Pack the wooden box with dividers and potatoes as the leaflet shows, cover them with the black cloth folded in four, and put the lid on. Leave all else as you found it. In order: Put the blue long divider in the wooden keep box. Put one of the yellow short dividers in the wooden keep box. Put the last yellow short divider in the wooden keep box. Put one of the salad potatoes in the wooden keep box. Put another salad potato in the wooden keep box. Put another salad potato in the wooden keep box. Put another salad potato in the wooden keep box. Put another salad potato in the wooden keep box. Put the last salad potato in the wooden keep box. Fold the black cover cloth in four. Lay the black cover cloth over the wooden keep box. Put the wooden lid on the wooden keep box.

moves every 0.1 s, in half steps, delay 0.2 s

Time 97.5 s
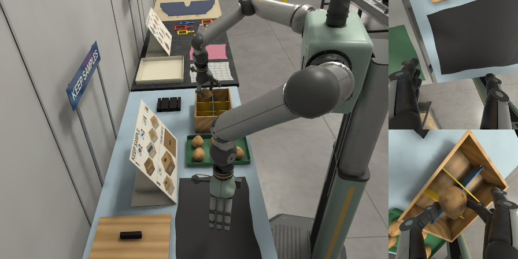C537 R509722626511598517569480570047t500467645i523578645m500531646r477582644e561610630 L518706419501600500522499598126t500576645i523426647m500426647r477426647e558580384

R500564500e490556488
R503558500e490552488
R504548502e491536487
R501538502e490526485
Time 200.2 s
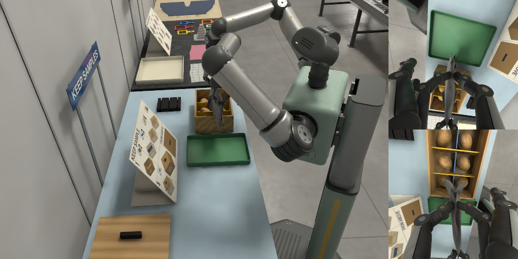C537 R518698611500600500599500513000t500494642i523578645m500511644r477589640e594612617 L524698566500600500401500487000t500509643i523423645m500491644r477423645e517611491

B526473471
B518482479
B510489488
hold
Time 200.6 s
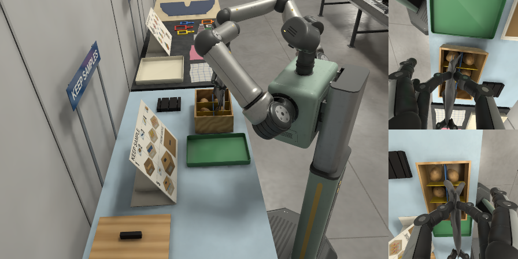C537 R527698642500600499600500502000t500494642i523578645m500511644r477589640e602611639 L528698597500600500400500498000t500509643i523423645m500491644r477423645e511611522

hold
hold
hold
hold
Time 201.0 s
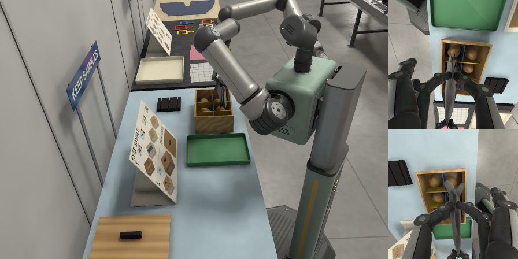C537 R529698646500600500600500500000t500494642i523578645m500511644r477589640e604611643 L529698602500600501400500500000t500509643i523423645m500491644r477423645e511611528

hold
hold
hold
hold
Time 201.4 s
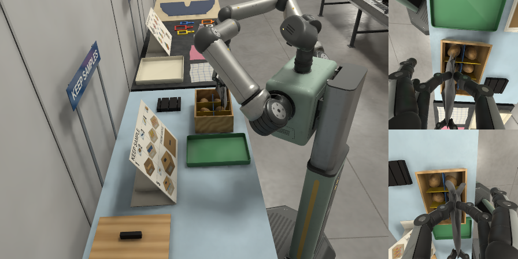C537 R529698647500600499600500500000t500494642i523578645m500511644r477589640e604612643 L529698602500600500400500500000t500509643i523423645m500491644r477423645e511611528

R500498497
L500500497
hold
hold
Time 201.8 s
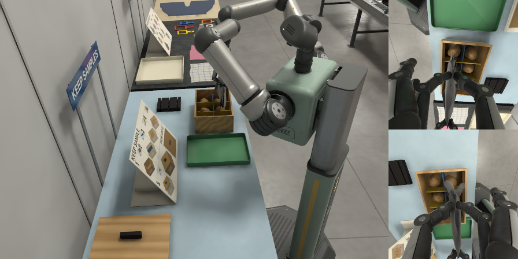C537 R529698647500600500600500500000t500494642i523578645m500511644r477589640e604612643 L529698602500600501400500500000t500509643i523423645m500491644r477423645e511611528

hold
hold
hold
hold
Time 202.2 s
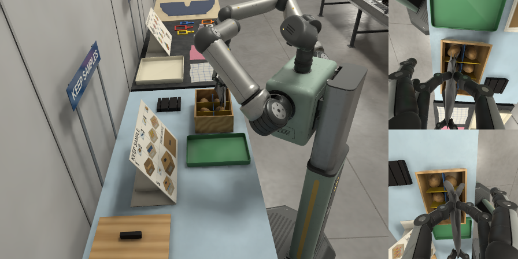C537 R529698647500600500600500500000t500494642i523578645m500511644r477589640e604612643 L529698602500600500400500500000t500509643i523423645m500491644r477423645e511611528

hold
R513518497 L512520495
R525538495 L522540492500502500500
R519550497500502500500 L518552493
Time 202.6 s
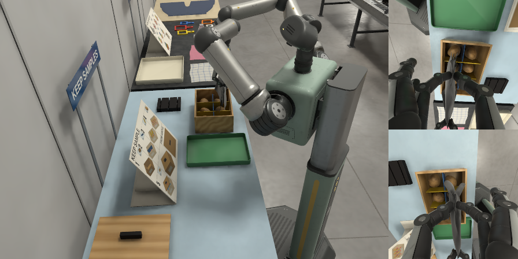C537 R529698647500600500600500500000t500494642i523578645m500511644r477589640e604612643 L529698602500600500400500500000t500509643i523423645m500491644r477423645e511611528

R506554498502504499500 L503556495
R482550497 L479554494499502498500
R461546497500502497500 L461546494
R451542498500500494500 L451542495500500494500
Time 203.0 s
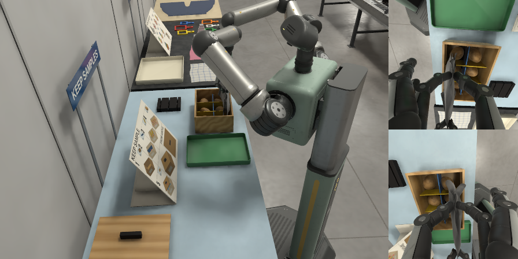C537 R532709647500600500600500499000t500494642i523578645m500511644r477589640e604617647 L531709602500600500400500501000t500509643i523423645m500491644r477423645e507617532

R449538499500500494500 L448540495501500492500
R449538499500500494500 L448540495499500493500
R451540498502502493500 L449540496500500494500
R452542499502502493500 L452542496501500492500e478528495
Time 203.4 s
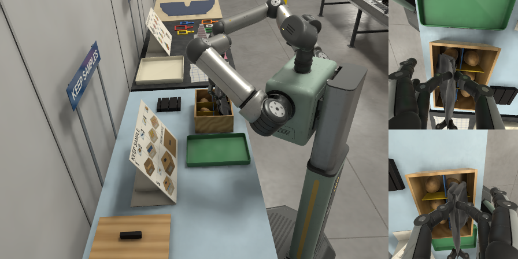C537 R523717647504600499600496499000t500494642i523578645m500511644r477589640e593621645 L522717602504600500400504501000t500509643i523423645m500491644r477423645e503622531

R453542498501500492500 L454544495501500492500
R455544499501500492500 L454546495501502492500
R455546499502502490500 L454548495499502490500
R460546500502502490500 L456546495499500490500
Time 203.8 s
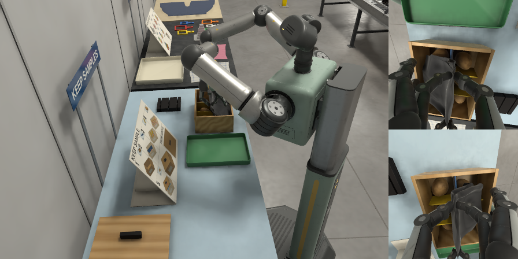C537 R512726647510599500599490499000t500494642i523578645m500511644r477589640e578628638 L512726602510600500400510501000t500509643i523423645m500491645r477423645e498628530

R467542499501500492500 L465542496501500492500
R482526497 L481526493
L495508494
hold
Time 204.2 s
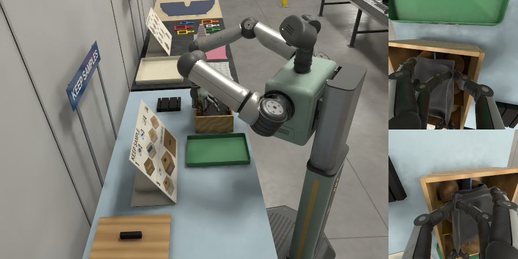C537 R504736647518598500598482499000t500494642i523578645m500511644r477589640e563639628 L503736602517599500401517501000t500509643i523423645m500491645r477423645e494636530

hold
hold
R500502500
hold
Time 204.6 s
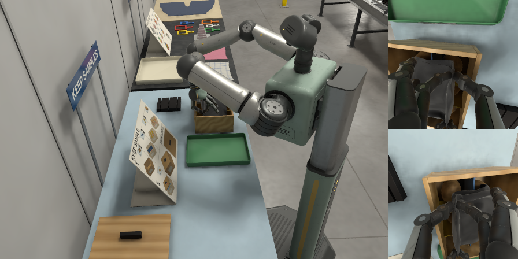C537 R503736647517598500598483499000t500494642i523578645m500511644r477589640e562640627 L502736602517598500402517501000t500509643i523423645m500491645r477423645e494636530

Rt500522486i500501499m500465477 Lt500475485i500499499m500537475r500499500
Rt500511493i500508495m500476488r500504497 Lt500486492i500491495m500524486r500492497
Rt500494500i500517490m500497499r500508494 Lt500503499i500481489m500503498r500484492
Rt500484503i500518489m500509503r500514489 Lt500513502i500482489m500489502r500482489
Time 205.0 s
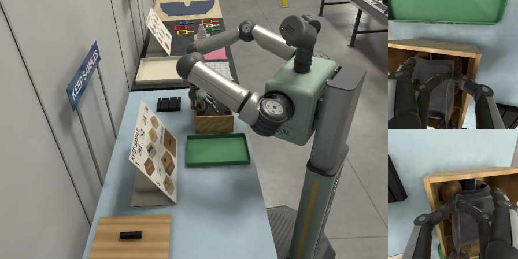C537 R503737647518598500598482499000t500494642i523578645m500511644r477589640e562640627 L502737602517598500402517501000t500509643i523423645m500491645r477422645e494636530

Rt500483503i500514491m500512503r500513489 Lt500515502i500487491m500487502r500487491
Rt500484503i500510492m500513503r500509492 Lt500513502i500490492m500487502r500490492
Rt500493501i500507494m500505501r500504496 Lt500510501m500494501r500493494
Rt500495501m500501500r500504496 Lt500509501m500499500
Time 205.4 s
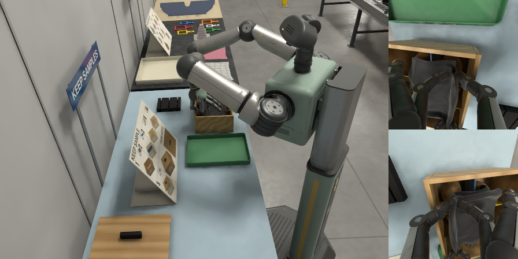C537 R503737647517598500598483499016t500483644i523596635m500516646r477599633e562640627 L502737602518598500402518502014t500516644i523404634m500484646r477405635e494636530

R499496496r500504496 L496498498
R499478496 L496480498t500507501
R499460496 L499460498
R503450497t500499500 L502446496
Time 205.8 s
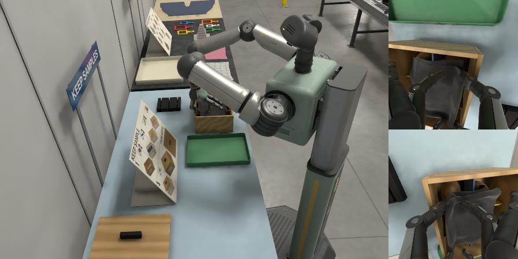C537 R503736647517598500598483498026t500478645i523602629m500522647r477599632e562640627 L503736602517599500401517502026t500522644i523398629m500478647r477398629e494636530

R507442496t500501500 L505438496t500498500
R505430496 L504426499t500496500
R508424501 L502420499
R519426513500504500500 L502426499e526460499
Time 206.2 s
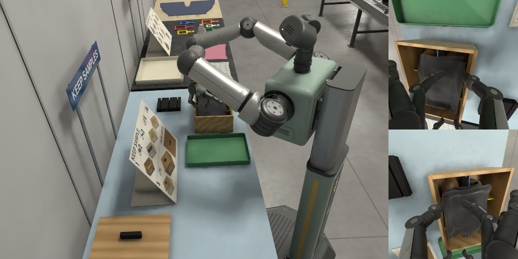C537 R503724647517598500598483499028t500476645i523603629m500522647r477599632e563633623 L502724601517599500402517501030t500526645i523398629m500479647r477398629e496628527

R538440528500510503500 L503444497
R557468548501514504500 L504470499
R573492564501518504500
R577502568501520504500
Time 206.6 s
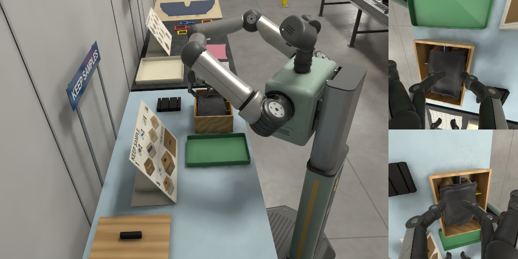C537 R506711650516599500599484495027t500477645i523603629m500522647r477599632e567626624 L502710601517599500402517501027t500523645i523398629m500479647r477398629e500622526

R574504565502520506500
R574502565502520506500
R574500565502518506500
R576502567501518504500
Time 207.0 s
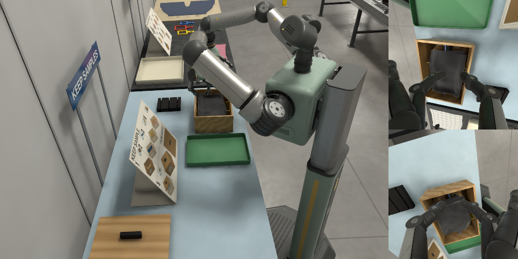C537 R522710665512599499597488481027t500477645i523603629m500522647r477599632e584622639 L502709602517598500402517501026t500523645i523398629m500479647r477398629e500621526

R574502565501520504500
R574502565504520505500
R573502564504520505500
R575502562501520504500
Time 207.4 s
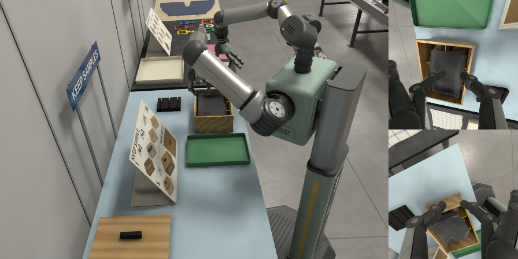C537 R538711680508600498594492467027t500477645i523603629m500522647r477599632e600623649 L502709602517598500402517501026t500523645i523398629m500479647r477398629e500621526

R573500564501520504500
R574500565502520506500
R571502561504518505500
R563502554504516505500
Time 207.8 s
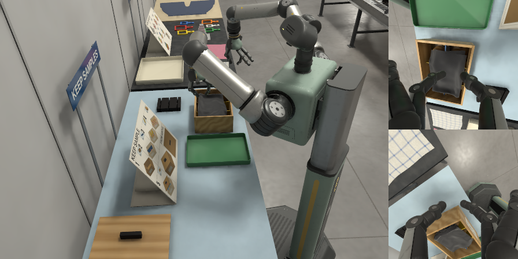C537 R554712695504600499588496452027t500477645i523603629m500522647r477599632e614625656 L502709602517598500402517501026t500523645i523398629m500479647r477398629e500621526

R547500539503512503500
R524498519
R505496503
hold
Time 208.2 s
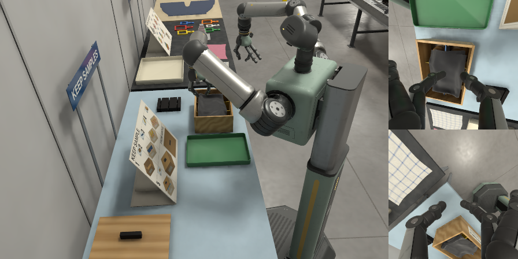C537 R568713708500600500581500442027t500477645i523603629m500522647r477599632e624628659 L502709602517599500402517501026t500523645i523398629m500479647r477398629e500621526

hold
hold
hold
R502498496
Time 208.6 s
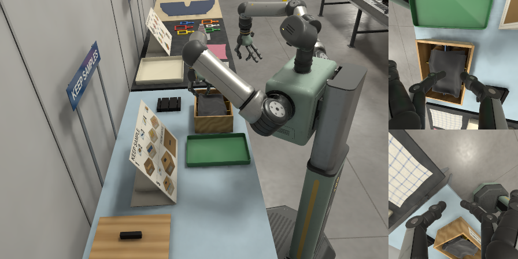C537 R568713709500600500581500442027t500477645i523603629m500522647r477599632e624628659 L502709602517598500402517501026t500523645i523398629m500479647r477398629e500621526

R500498494
hold
hold
L500498497
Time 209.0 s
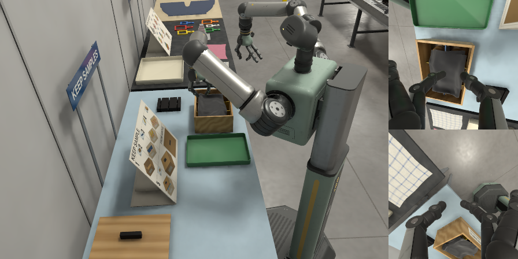C537 R568713708500600500581500442027t500477645i523603629m500522647r477599632e624628659 L502709602517599500402517501026t500523645i523398629m500479647r477398629e500621526

B500502504
B501505514
B501510527
B501515540
B501519551
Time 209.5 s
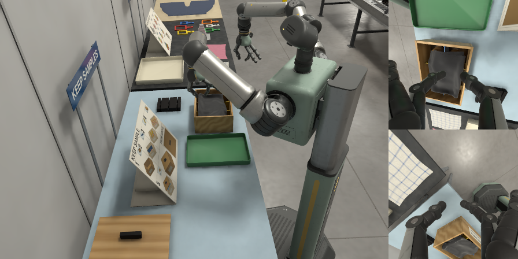C537 R564713707500600500582500443027t500477645i523603629m500522647r477599632e621628658 L501709600517599500401517500026t500523645i523398629m500479647r477398629e499621523

B501523560
B501525566
B502527571
B502528575
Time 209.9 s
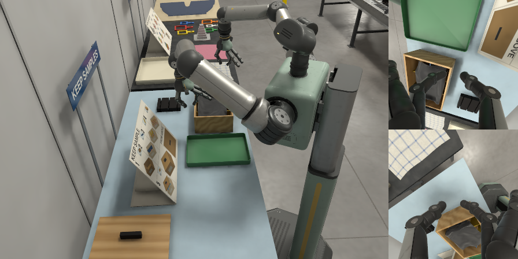C537 R527713688500600500591500459027t500477645i523603629m500522647r477599632e587628649 L483709571517598503403517482026t500523645i523398629m500479647r477398629e495621492

B501528576
B501527573
B501525566
B501522560
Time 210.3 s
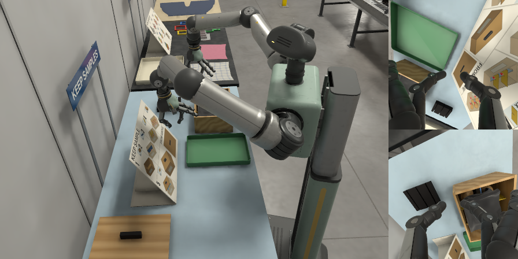C537 R484713655500600500598500480027t500477645i523603629m500522647r477599632e552628630 L468710531516598507410517461026t500523645i523398629m500479647r477398629e498621457

B501519552
B501515541
B501511529
R503498500 B501506516
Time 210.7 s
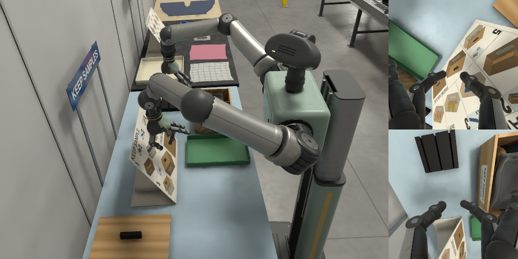C537 R460713627500600501600500496027t500477645i523603629m500522647r477599632e534628616 L464709501515598510417517447026t500523645i523398629m500479647r477398629e504621437

hold
hold
hold
hold
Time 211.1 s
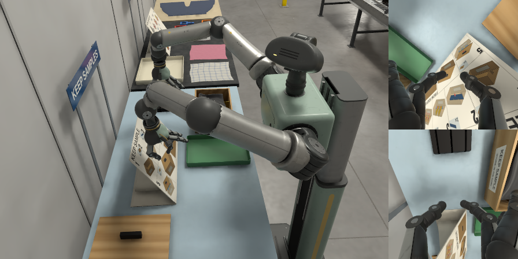C537 R452712615500600501600500502027t500477645i523603629m500522647r477599632e527628609 L463709490514598511420518443026t500523645i523398629m500479647r477398629e507621428

hold
hold
hold
hold
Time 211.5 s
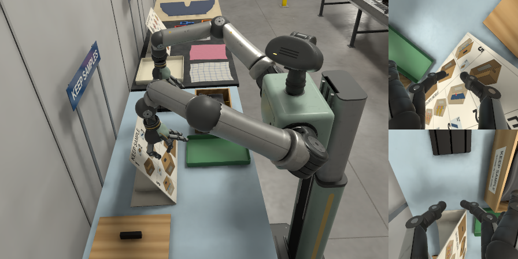C537 R453713616500600500600500502027t500477645i523603629m500522647r477599632e527628609 L463709491514599510420517443026t500523645i523398629m500479647r477398629e507621429

hold
Lt500506502i500503503m500494502r500503503
Lt500523505i500512509m500479504r500512509
Lt500541503i500522514m500460503r500521514
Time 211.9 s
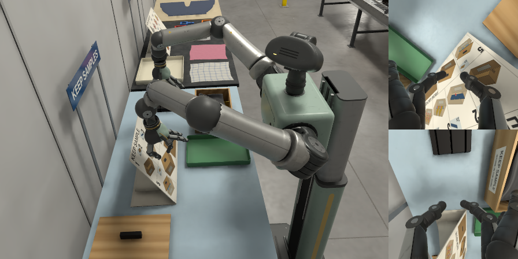C537 R453713616500600500600500502027t500477645i523603629m500522647r477599632e527628609 L463709491514599510420517443027t500523645i523397629m500478647r477398629e507621429

Lt500546499i500523514m500457499r500522514
Lt500534495i500518509m500471496r500518509
Lt500520495m500483496
Li500505502
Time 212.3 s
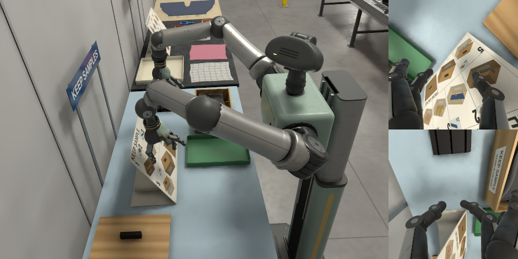C537 R453713616500600500600500502027t500477645i523603629m500522647r477599632e527628609 L463709491514599510420517443095t500556650i523416642m500443651r477415642e507621429

Lt500504498
L503500495t500501499i500502500m500500499r500502500
L508506475498490501500t500497499i500506500m500505500r500505500
L512516450497480503500t500493499i500508500m500508499r500508500
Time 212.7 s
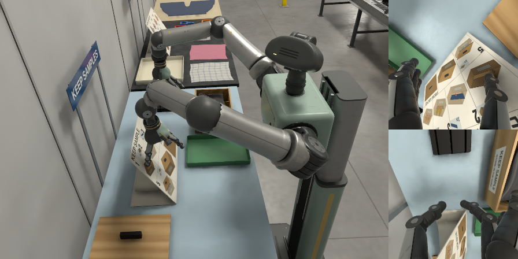C537 R453713616500600500600500502027t500477645i523603629m500522647r477599632e527628609 L463709491514599510420517443126t500574646i523426646m500426647r477426646e507621429

L515522429497474503500t500490500i500510500m500510500r500510500
L518526416498468504500t500490500i500510500m500510500r500510500
L515528413497464505500t500491500i500511500m500510500r500510500
L509530413495464504500t500493500i500511500m500511500r500511500e514516430
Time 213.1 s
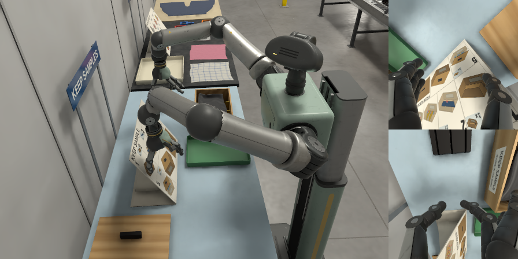C537 R452713616500600500600500502027t500477645i523603629m500522647r477599632e527628609 L465713480510599510430514430112t500566645i523437647m500437647r477437647e508624413

L498528418494466502500t500494499i500511500m500511500r500511500e514514446
L488524421494466502500t500494499i500511500m500511500r500511500e510516457
L476524420494466502500t500493499i500511500m500511500r500511500e507518465
L465522419494464502500t500492500i500512500m500512500r500512500
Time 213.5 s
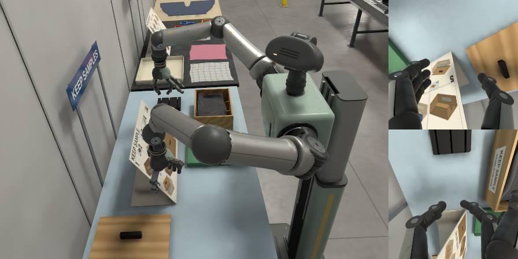C537 R453713616500600500600500502027t500477645i523603629m500522647r477599632e527628609 L466720461505600508451510414090t500558645i523450647m500449647r477449647e511627399

L458522420493464501500t500491500i500512500m500512500r500512500
L455520423493466501500t500490500i500511500m500512500r500512500
L455520426494466502500t500490500i500505500m500505500r500505500
L456520424494466502500t500490500i500504500m500505500r500505500
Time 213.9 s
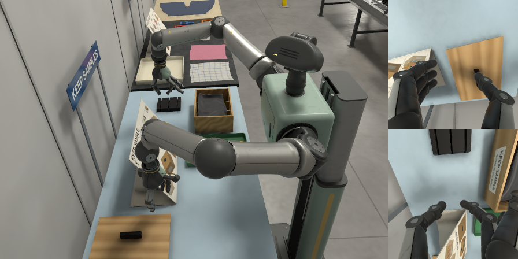C537 R453713616500600500600500502027t500477645i523603629m500522647r477599632e527628609 L458725444502600505476505403069t500550645i523463647m500463647r477463647e512631394

L460518432494470502500t500490500
L467516444496474501500t500490500e490514506
L481508469498484501500t500493499i500505499m500505499r500505499e492504509
L495500488t500499500i500501500m500501500r500501500e495502507
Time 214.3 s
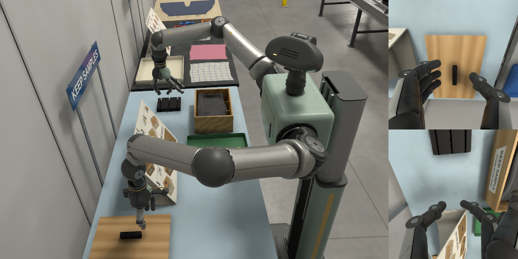C537 R452713616500600500600500502027t500477645i523603629m500522647r477599632e527628609 L448730428500600501500501400052t500539645i523468647m500469647r477469647e511635392

L502496499498500501500t500498500m500499500r500499500
Lt500498500m500498500
Lr500499500
hold
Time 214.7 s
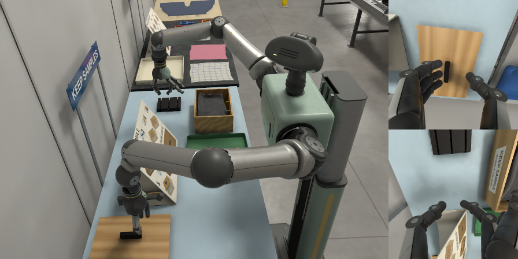C537 R453713616500600500600500502027t500477645i523603629m500522647r477599632e527628609 L446730426500600500504500400046t500535645i523470647m500471647r477471647e510635393

hold
hold
L487514503
L471530509503502500500
L462542514
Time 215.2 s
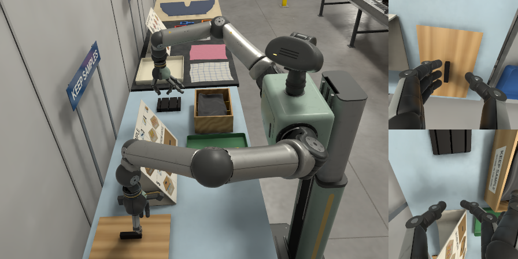C537 R453713616500600500600500502027t500477645i523603629m500522647r477599632e527628609 L446730426500600500504500400045t500533645i523470647m500469646r477470647e510635393

L455546515504502502500
L458546515504504502500e466552540
L465546512
L481546506501502502500
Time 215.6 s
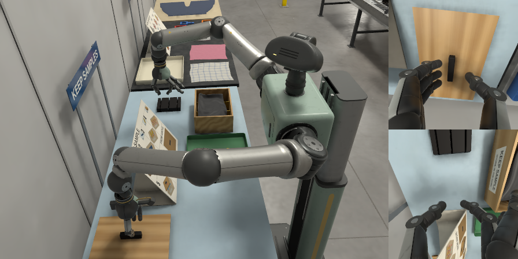C537 R452713616500600500600500502027t500477645i523603629m500522647r477599632e527628609 L436740429500600502502502400045t500533645i523470647m500469646r477470647e504642400

L493546501
L500542500
L502536499
L502520499
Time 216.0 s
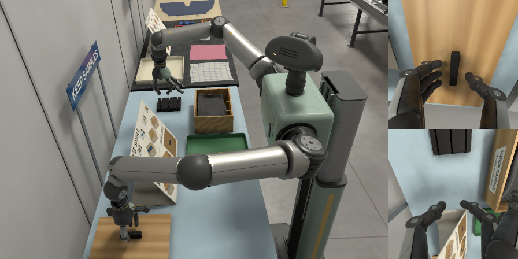C537 R452713616500600500600500502027t500477645i523603629m500522647r477599632e527628609 L432751431500600503501503400045t500533645i523470647m500469646r477470647e500651405

hold
L504498499
hold
hold
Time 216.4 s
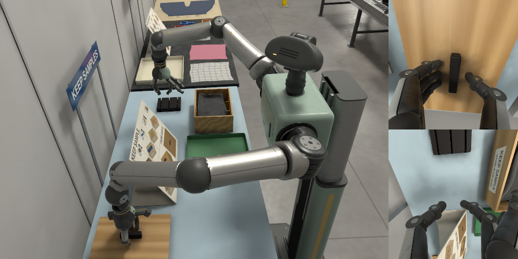C537 R452713616500600500600500502027t500477645i523603629m500522647r477599632e527628609 L432755431500600503501503400045t500533645i523470647m500469646r477470647e499654405

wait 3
L503500497
hold
L502498496
L503498497
hold
Lt500499500i500502500m500501500r500502500
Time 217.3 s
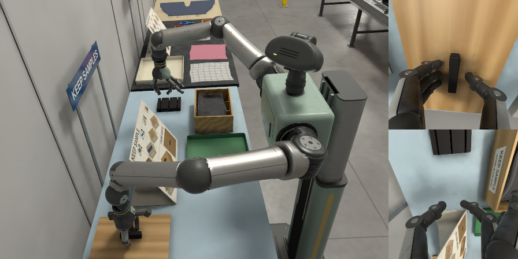C537 R452713616500600500600500502027t500477645i523603629m500522647r477599632e527628609 L432755431500600503501503400045t500533645i523470647m500469646r477470647e499654405

Lt500495500i500505500m500505500r500505500
Li500505500
Lt500495500i500505500m500505500r500505500
Lt500495500i500505500m500505500r500505500
Lt500495500i500505500m500505500r500505500
